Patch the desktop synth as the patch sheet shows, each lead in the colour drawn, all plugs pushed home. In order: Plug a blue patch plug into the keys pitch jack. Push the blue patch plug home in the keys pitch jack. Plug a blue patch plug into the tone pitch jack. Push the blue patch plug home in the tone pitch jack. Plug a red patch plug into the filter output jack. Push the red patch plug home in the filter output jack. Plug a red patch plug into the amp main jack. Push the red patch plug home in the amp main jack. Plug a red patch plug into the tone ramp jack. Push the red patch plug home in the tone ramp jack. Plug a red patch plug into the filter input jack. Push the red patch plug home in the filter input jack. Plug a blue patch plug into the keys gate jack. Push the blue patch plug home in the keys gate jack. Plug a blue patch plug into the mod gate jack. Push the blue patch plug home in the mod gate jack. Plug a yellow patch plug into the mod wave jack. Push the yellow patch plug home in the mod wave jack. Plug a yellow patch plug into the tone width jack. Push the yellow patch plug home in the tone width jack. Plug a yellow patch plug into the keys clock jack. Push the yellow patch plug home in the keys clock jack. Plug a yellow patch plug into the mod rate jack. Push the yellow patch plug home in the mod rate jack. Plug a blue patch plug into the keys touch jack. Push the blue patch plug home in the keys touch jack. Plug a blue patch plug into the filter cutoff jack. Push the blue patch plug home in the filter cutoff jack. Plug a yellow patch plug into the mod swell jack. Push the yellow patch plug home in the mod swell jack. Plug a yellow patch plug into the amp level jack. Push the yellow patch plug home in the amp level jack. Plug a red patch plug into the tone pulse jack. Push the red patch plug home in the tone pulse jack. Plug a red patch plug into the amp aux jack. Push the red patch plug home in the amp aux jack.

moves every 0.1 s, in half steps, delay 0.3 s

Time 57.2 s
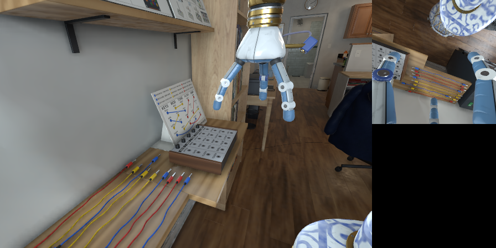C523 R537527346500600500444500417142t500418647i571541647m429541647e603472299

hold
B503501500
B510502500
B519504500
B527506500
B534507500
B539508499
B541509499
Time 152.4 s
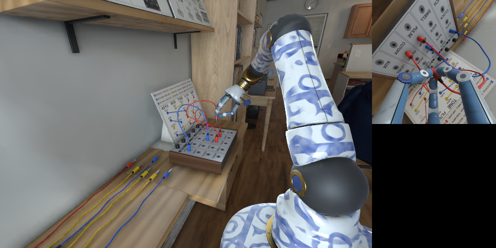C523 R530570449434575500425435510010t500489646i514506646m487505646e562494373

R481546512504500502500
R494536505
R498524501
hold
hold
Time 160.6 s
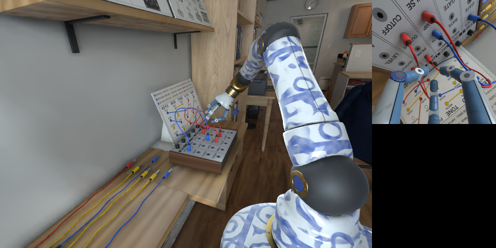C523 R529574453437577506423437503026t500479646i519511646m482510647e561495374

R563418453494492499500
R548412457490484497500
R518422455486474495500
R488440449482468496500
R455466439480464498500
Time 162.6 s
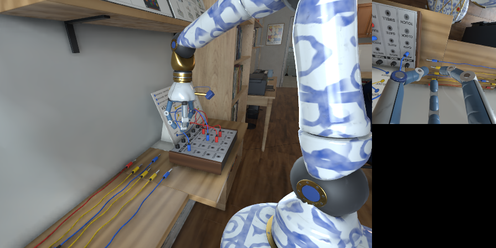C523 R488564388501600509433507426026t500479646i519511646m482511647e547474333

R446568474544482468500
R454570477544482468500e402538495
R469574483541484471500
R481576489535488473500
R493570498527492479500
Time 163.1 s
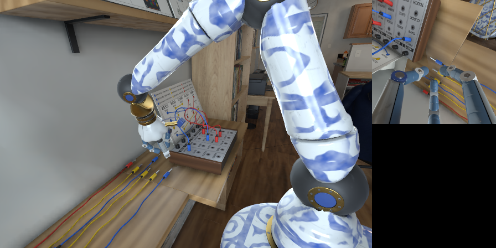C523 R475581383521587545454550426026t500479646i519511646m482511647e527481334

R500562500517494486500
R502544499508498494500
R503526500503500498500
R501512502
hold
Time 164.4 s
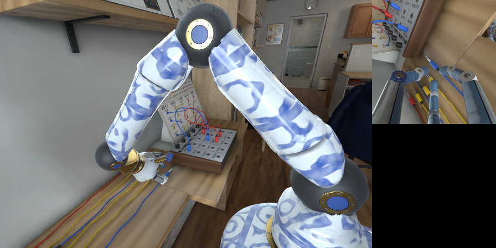C523 R473599382531571564469571436026t500479646i519511646m482511647e508493333

R514520534500502500500
R514520527500502500500
R511520517
R506522508
R504522502
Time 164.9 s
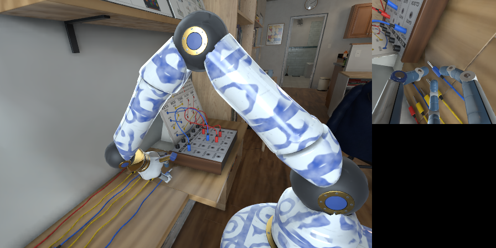C523 R476603389532571563468571437026t500479646i519511646m482511647e506496336

R502518499
R502514499
hold
Rm500504501
Rt500505500i496501501m505501501
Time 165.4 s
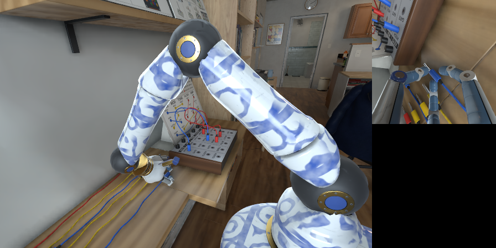C523 R477608390532571563468571437024t500479646i518508645m482508646e504498337

Rt500510500i492498501m509498501
Rt500502499i497502500m504502499
R501504502t500503499i496501499m505500499
Rt500503499i496501499m505500498
Rm505500499
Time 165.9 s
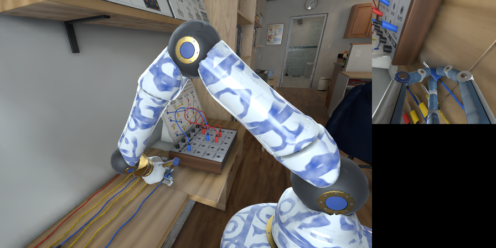C523 R477609390532571563468571437013t500486646i514505646m487505646e504498337

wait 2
R501500502i496501499
R501498502
hold
R500498500
R500490500
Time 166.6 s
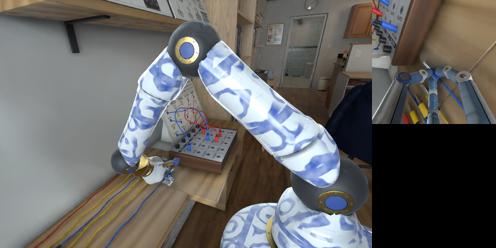C523 R477609390532571563468571437011t500488646i513505645m487505646e504498337

R500478500
R501466502
R500454500
R500460500
R502480499
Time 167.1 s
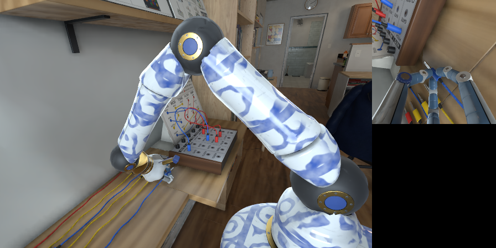C523 R477603390532571563468571437011t500488645i513506646m487505646e506496337

R500496500
hold
hold
R500492500
R500484500497502502500
R500470500489504506500
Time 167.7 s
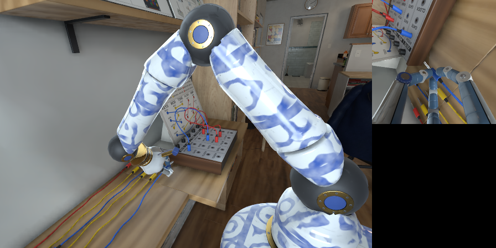C523 R478599390532571563468571437011t500488645i513506646m487505646e509493336

R501458502483508511500
R507452502472512517500
R512452503462518522500
R523456500457520526500
R532460498454522526500
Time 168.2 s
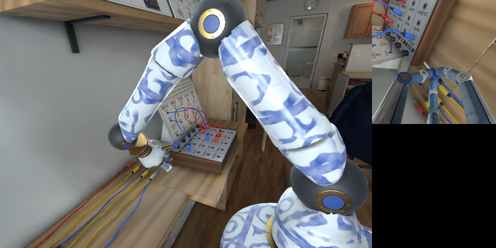C523 R478592390530578555461562432011t500488645i513506646m487505646e518487337

R539464495453524527500
R543468494454524529500
R548468493454524529500
R549468492453526531500
R549468492455526533500
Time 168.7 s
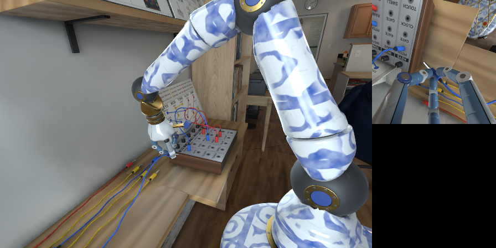C523 R486581388513599509434516426011t500488645i513506646m487505646e537479341

R551468490459526535500
R552470492460526536500
R550472496464526538500
R548478513473530537500
R546484530480532533500
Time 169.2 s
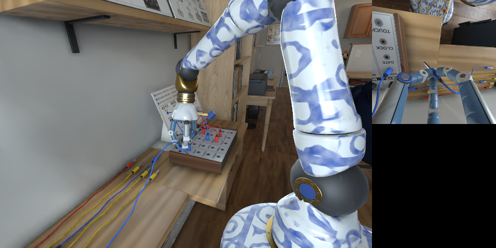C523 R499572384479594472421467448011t500488645i513506646m487505646e551476341

R542492551492536529500
R537498567503540526500
R531504575507538522500
R524510576508534519500
R513526569507524515500
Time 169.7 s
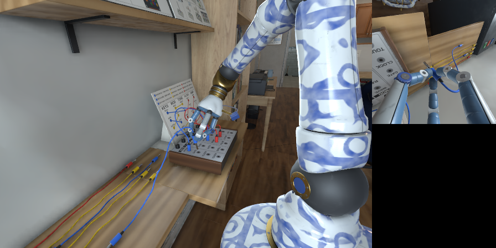C523 R509568394443578474425438478011t500488645i513506646m487505646e559476343

R503540556506514511500
R498548537504508505500
R496548518
R498538504
R500524500
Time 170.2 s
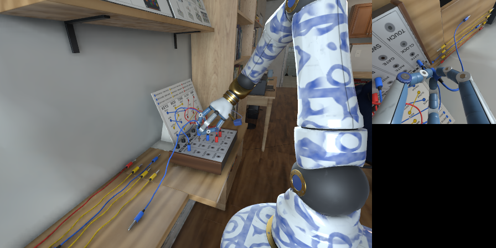C523 R512574411431571489430430489011t500488645i513506646m487505646e561480354

R500510500
hold
hold
hold
hold
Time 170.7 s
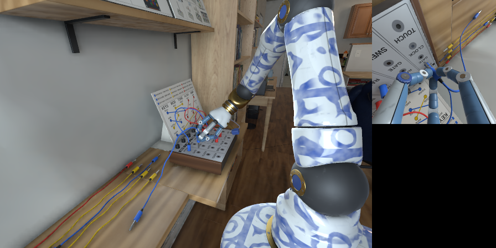C523 R512582412430571490430430489011t500488645i513506646m487505646e561482357

R499510498498500501500
R499518498
R499520498498500501500
R500520497498500501500
R502520499
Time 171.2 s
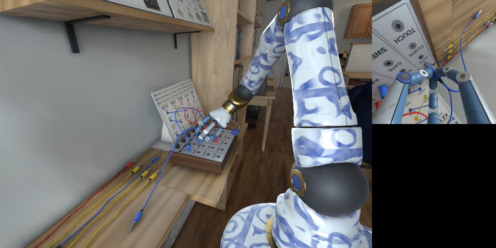C523 R511583412430571490430429490011t500488645i513506646m487505646e561483359

R501520502
R500518500
R500512500
R500506500
hold
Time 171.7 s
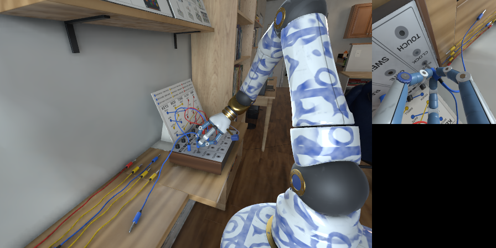C523 R511589412430570489430429490011t500488645i513506646m487505646e562485362

hold
hold
Rt500499500i497499499m503499499
Rt500496501i499501500m500501500
Rt500493501i502502500m497503500
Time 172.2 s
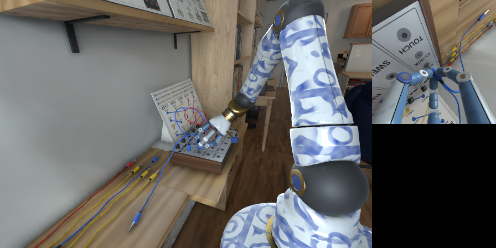C523 R511590412430570490430429490011t500488645i513507646m487506646e562486363

Rt500493501i504503500m496504500
Ri504503501m496503501
hold
R500500500501500494500m499501500
R496498498502500480500
R492494499505500468500
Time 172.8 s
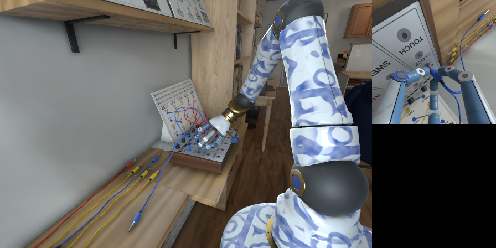C523 R511590412430570489430429490023t500480647i517510646m483510647e562486363

R490494497506500459500
R490494497505500455500
R489494499506500452500
R489494499507500451500
R489494499507500451500i499500500
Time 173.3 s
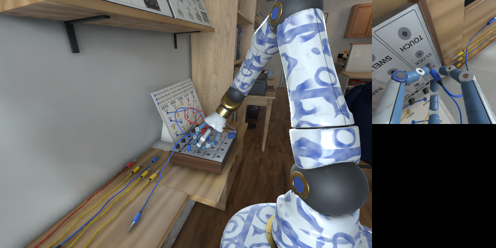C523 R511589411450586492415449488024t500480647i518510647m483510646e554481355

R490496500507500454500
R490498500506500459500
R494498499505500471500t500505500i495497500m504497500
hold
R500500500501500494500t500505500i495497500
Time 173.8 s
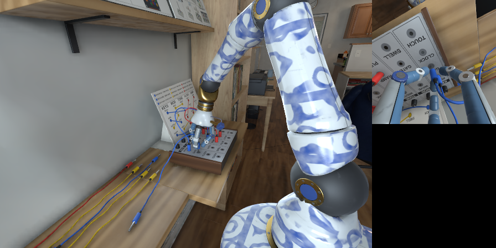C523 R509588411493600499401493485024t500480647i517510647m483510646e541481350

Rt500505500i495496499m504498500
R499500498t500505500i495497499m504498500
Rt500500499i497498500m504498500
Rt500506497i493496496m506496496
Rt500518490i479487485m521488486
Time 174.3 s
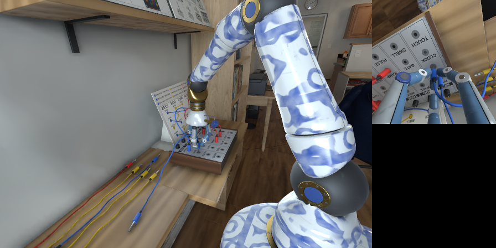C523 R509588411500600500401500485011t500486647i511507647m487507647e539482349

Rt500528482i468481471m531482473
Rt500523486i473484478m526485479
R500502500m526485480
R500508500i474484479
R500516500
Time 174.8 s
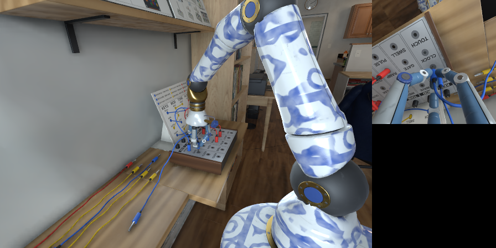C523 R509588411500600500401500485007t500488646i509506646m489506646e539482349

R500524500t500524485i471483475m529483476
R500528500t500527482i468481471m532481472
R500526500t500530479i466480467m534480468
R500530500
R498530501i466480467
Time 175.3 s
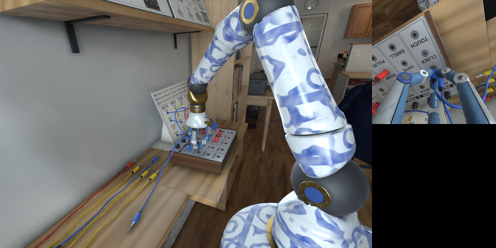C523 R509591411500600500401500485007t500488646i509505646m489506645e538482350

R500522500
R498520501
hold
hold
R499510498
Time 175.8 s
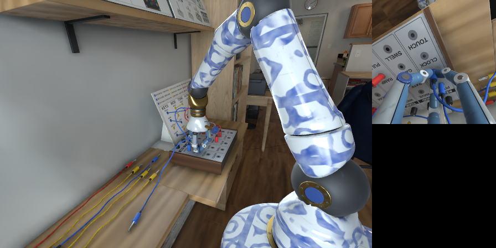C523 R509594411500600500401500485006t500489645i509505645m490506645e538483352

R500500500t500523486i472484478m527484479
R500500500t500508496i489494494m511494494
Rt500499500i500499500m501500500
Ri501500500m499500500
Rt500499499i501501499m499501499
Rt500499499i501501499m499501499
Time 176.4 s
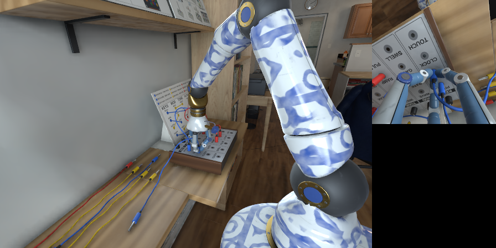C523 R509594411500600500401500485011t500486646i511506646m488507646e538483351

Rt500495500i505503500m496502500
Rt500494501i507504501m495503501
hold
Ri503501501m498501501
R500498500501500502500t500498500i501501500
R502494499501500504500t500499500m499501500
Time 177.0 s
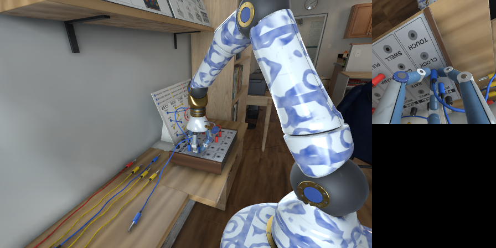C523 R509594411500600500401500485022t500481646i516509646m484509646e538483352

R503490500499500508500
R506484501496500518500i501500500
R508478501495500529500
R511474501495500542500
R514474502492500552500
